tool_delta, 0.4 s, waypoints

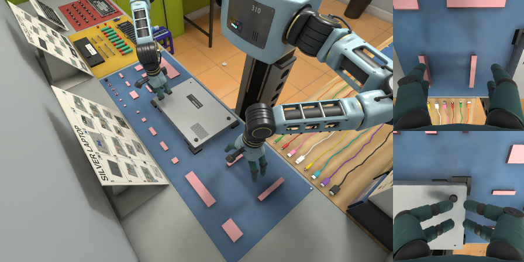R -173 699 655, 5 100 4, -62 0 79, 14, tips 19 -15 109, 19 15 110, -19 15 109, -19 -15 109. L 144 640 297, 0 100 -1, -59 0 81, 112, tips 19 66 131, 19 -66 131, -19 -66 131, -19 66 131. Base. Camera 750, -2 84 55, 100 2 0

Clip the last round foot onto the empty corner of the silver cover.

R565653489497497471499t500500500i500500500m500501500r500500500 L500501500i500500500m500500500r500499500 B500500500
